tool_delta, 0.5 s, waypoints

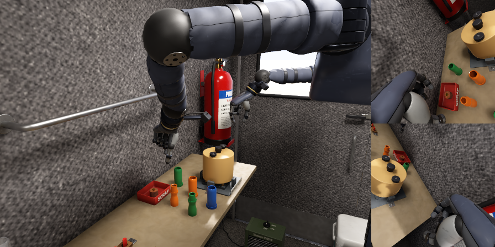R 242 327 1197, 0 100 1, -100 0 -2, 19, tips 15 23 124, 15 70 125, 6 43 74, -9 40 66, -21 39 60. L -69 350 841, -18 98 -2, 16 1 -99, 39, tips 15 -10 124, 15 -84 125, 6 -43 74, -10 -40 66, -21 -39 59. Base. Camera 1305, 0 27 96, 100 2 0

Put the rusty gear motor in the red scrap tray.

R500500500500500500499t500500500i500500500m500500499r500500500l499500500 L510520475499501500499t500500500i500500500m500500500r500500500l500500499 B500500500
